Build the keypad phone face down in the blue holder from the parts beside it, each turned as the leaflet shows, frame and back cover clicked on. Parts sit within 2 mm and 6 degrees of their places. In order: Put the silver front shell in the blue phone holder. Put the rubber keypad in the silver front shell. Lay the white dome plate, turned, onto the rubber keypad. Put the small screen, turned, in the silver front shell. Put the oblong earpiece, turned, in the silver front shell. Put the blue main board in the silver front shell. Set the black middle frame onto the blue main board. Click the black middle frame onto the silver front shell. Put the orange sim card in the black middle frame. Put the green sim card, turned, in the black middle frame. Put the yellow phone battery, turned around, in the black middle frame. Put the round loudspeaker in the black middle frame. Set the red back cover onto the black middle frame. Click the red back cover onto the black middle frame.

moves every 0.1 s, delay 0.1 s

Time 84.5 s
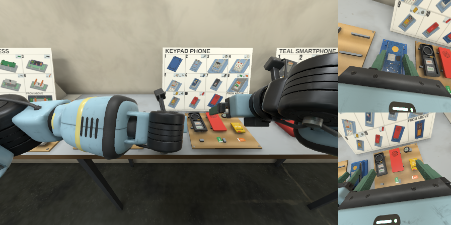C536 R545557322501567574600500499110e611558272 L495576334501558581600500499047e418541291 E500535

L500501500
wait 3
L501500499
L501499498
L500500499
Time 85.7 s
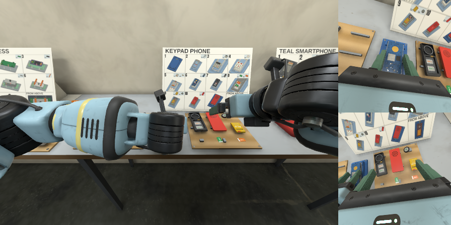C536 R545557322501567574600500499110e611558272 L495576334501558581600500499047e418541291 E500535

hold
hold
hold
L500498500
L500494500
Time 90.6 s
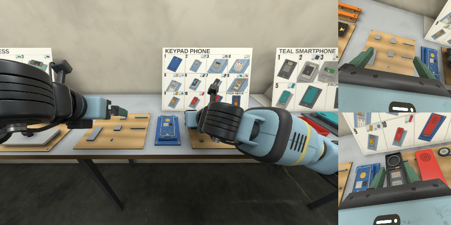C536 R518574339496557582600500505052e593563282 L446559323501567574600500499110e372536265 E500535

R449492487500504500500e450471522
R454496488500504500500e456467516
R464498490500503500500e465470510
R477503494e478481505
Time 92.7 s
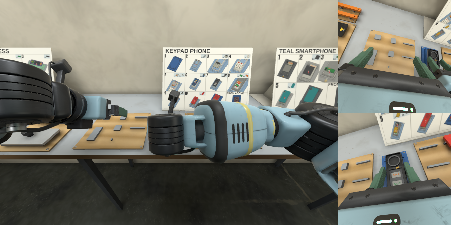C536 R496576333502558582600500498060e572546290 L446558323501567574600500499110e372536265 E500535

hold
R500498500
R500494500
R500493500
hold
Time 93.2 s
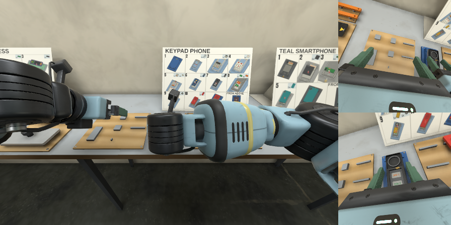C536 R496575333502557582600500498060e572545290 L446558323501567574600500499110e372536265 E500535

hold
hold
R500497501
R500494502500500500460
R500495503500500500460
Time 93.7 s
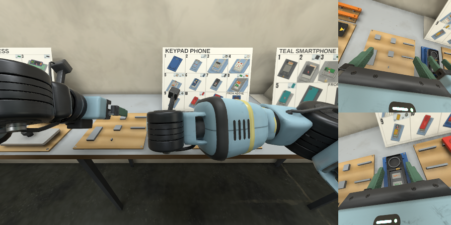C536 R496573334502558582600500498060e572544290 L446558323501567574600500499110e372536265 E500535

R500499503500499500460
R500501502500499500468
R500503501
R500505500
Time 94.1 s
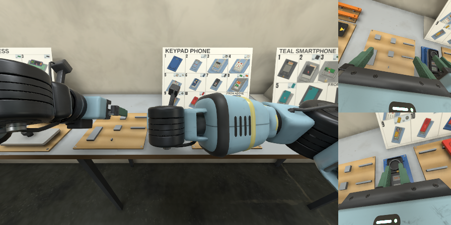C536 R496573335501558582600500499012e572544290 L446558323501567574600500499110e372536265 E500535

R500507499
R500508500
R500510500
R500513500
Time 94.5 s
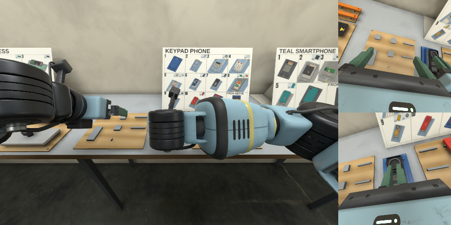C535 R496574335501557582600500499012e572546290 L446558323501567574600500499110e372536265 E500535

R500515500
R500515501
hold
R501510500
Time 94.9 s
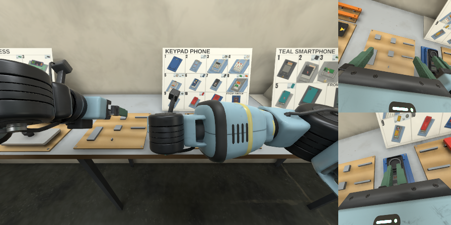C535 R496575335501555584600501499012e572546290 L446558323501567574600500499110e372536266 E500535

R501505500
R501500501
R501495501
R500491500
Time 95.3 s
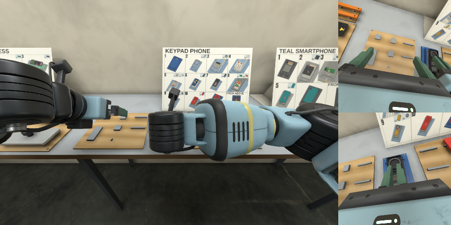C536 R496574335501557582600500499012e572545290 L446558323501567574600500499110e372536265 E500535

R500490500
R500494500
hold
hold
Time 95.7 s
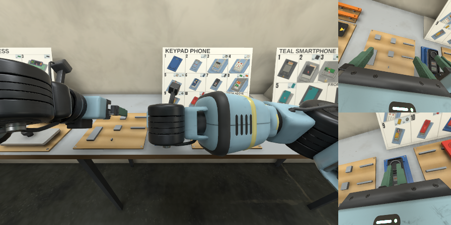C536 R496571335501558582600500499012e572544290 L446558323501567574600500499110e372536265 E500535

hold
R504495499e503493499
R510491497498500500500
R522492494493500500500
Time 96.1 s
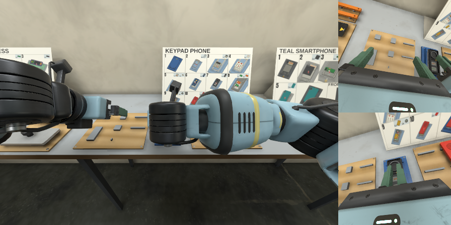C536 R498569334501558581600500499012e574541289 L446558323501567574600500499110e372536265 E500535

R534496491488500500527
R543499490484500500500
R546502489481499500500
R545504489479499500500
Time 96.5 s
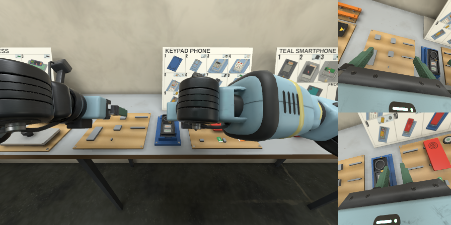C536 R515568330500575566600500500039e589541285 L446558323501567574600500499110e372536265 E500535

R543504489479499500500e532499485
R543505489478499499500e529498485
R543505489478499499500e527500485
R544506489478500500500e523503486
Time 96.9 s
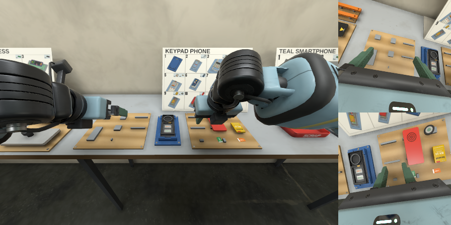C536 R533570325500592540600500501039e603542278 L446558323501567574600500499110e372536265 E500535

R544506488478500499500e522497485
R545508487479499499500e524493482
R545508488481499499500e523491481
R540509489485500499500e519493483
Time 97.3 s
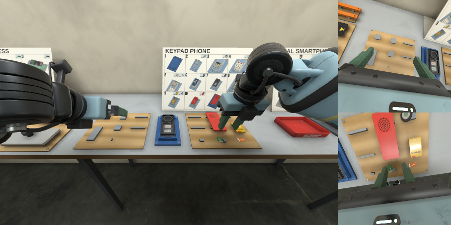C536 R552573319500600510600500502039e613540271 L446558323501567574600500499110e372536265 E500535

R532509491490500500500e515497486
R520511494494500500500e510503491
R510510498
R503506500499500499500
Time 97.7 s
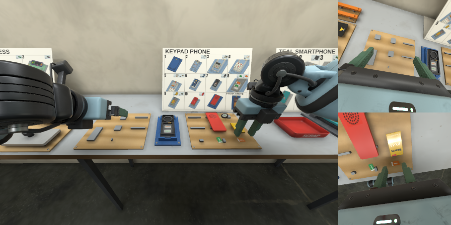C536 R562578317500600500600500502039e617541266 L446559323501567574600500499110e372536265 E500535

hold
R500500500
hold
R500501500500500500491
R499505500
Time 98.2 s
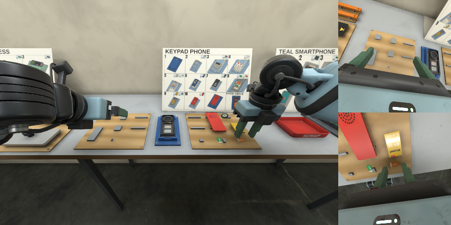C536 R562579316501600499600499502039e617541267 L446559323501567574600500499110e372536265 E500535

R499510500
R500511500
R500510500
R500508500500500501500
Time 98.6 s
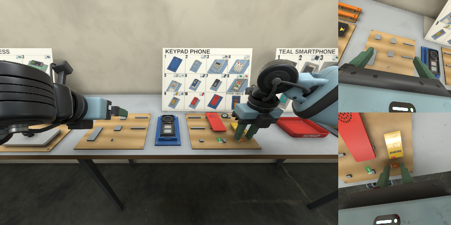C536 R562582317501600499600499502030e618543266 L446559323501567574600500499110e372536265 E500535

R500506500500500501496
R502503500500502500500
R503502500500503500500
R507502499500503500500
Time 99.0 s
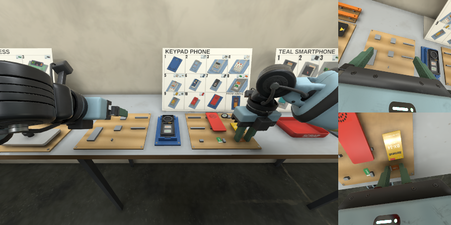C536 R562584317500600499600500501026e618543266 L446559323501567574600500499110e372536265 E500535

R511502499
R513502500
R513502500
R513502500
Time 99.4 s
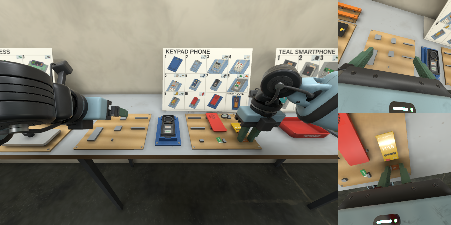C535 R566584316500600500600500499026e621544264 L446559323501567574600500499110e372536265 E500535

R512502500
R513502500
R512502500
R510502501
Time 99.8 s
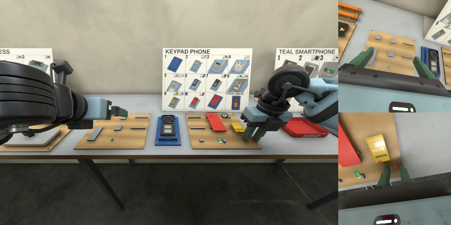C536 R571584316500600500600500499026e623544261 L446559323501567574600500499110e372536265 E500535

R509502501
R508502500
R504502500
hold
